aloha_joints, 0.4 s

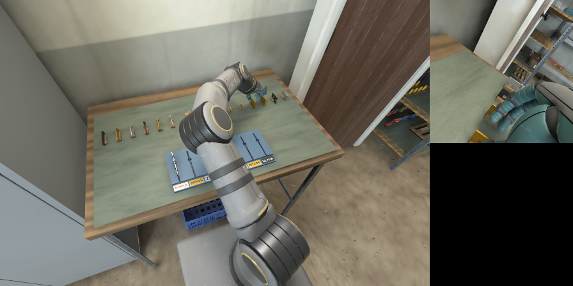R joints 158 -58 121 77 14 39 76, 595 -231 58, 26 -6 -96, 0 -100 7, 20, tips 13 23 105, 20 56 105, 6 56 105. Torso joints 507. Base. Camera 11 134 622, 58 -20 -79, -32 -95 0
[2.761, -1.006, 2.116, 1.349, 0.242, 0.686, 1.331, 0.25, 0.013, 0.023, 0.105, 0.020, 0.056, 0.105, 0.006, 0.056, 0.105, 0.507, 0.000, 0.000, 0.000]

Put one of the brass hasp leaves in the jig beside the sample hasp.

[2.766, -1.024, 2.123, 1.351, 0.249, 0.670, 1.336, 0.12, 0.013, 0.029, 0.105, 0.020, 0.052, 0.105, 0.006, 0.051, 0.105, 0.507, 0.000, 0.000, 0.000]
